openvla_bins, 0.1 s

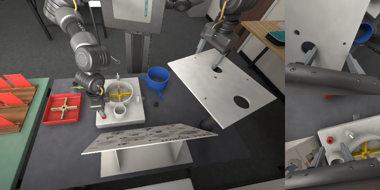R -189 68 619, -5 58 82, -15 -81 56, 45. L 257 -147 528, -5 58 82, -45 -74 50, 82. Base. Camera 667, 5 -58 -81

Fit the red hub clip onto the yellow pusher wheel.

128 131 130 128 128 128 104 128 128 128 128 128 128 167 128 128 128
